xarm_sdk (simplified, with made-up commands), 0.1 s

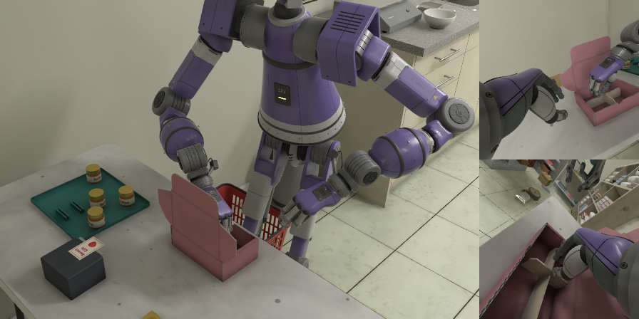R 408 15 69, 19 3 -98, 23 97 8, 14, tips 13 32 124, 23 61 126, 6 62 125, -10 40 66. L 360 206 176, 15 -43 -89, -92 27 -29, 25, tips 15 -27 124, 23 -67 125, 6 -67 125, -10 -40 66. Base. Camera 1358 671 1054, -72 -44 -54, -54 84 2
right.set_servo_cartesian([408.3, 15.2, 69.5, 175.6, 10.4, 166.2])
right.set_gripper_position(128)
right.move_thumb(13.3, 32.0, 124.3)
right.move_index(23.5, 61.3, 125.7)
right.move_middle(5.8, 61.6, 125.4)
right.move_ring(-10.0, 40.3, 65.8)
left.set_servo_cartesian([360.3, 206.1, 175.9, -162.0, -20.7, -112.9])
left.set_gripper_position(222)
left.move_thumb(15.1, -26.8, 123.9)
left.move_index(23.3, -66.8, 124.9)
left.move_middle(6.4, -66.8, 124.9)
left.move_ring(-10.1, -40.2, 66.4)
base.move(0.0, 0.0, 0.0)

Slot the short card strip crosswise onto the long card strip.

right.set_servo_cartesian([407.3, 14.2, 58.5, 175.8, 10.1, 166.2])
right.set_gripper_position(134)
right.move_thumb(15.3, 32.0, 124.3)
right.move_index(23.4, 61.3, 125.7)
right.move_middle(5.7, 61.6, 125.4)
right.move_ring(-10.0, 40.3, 65.9)
left.set_servo_cartesian([361.0, 206.2, 175.6, -162.1, -20.7, -112.9])
left.set_gripper_position(221)
left.move_thumb(15.2, -26.5, 124.0)
left.move_index(23.3, -67.0, 124.9)
left.move_middle(6.4, -67.0, 124.9)
left.move_ring(-10.1, -39.5, 65.8)
base.move(-0.1, 0.2, 0.0)
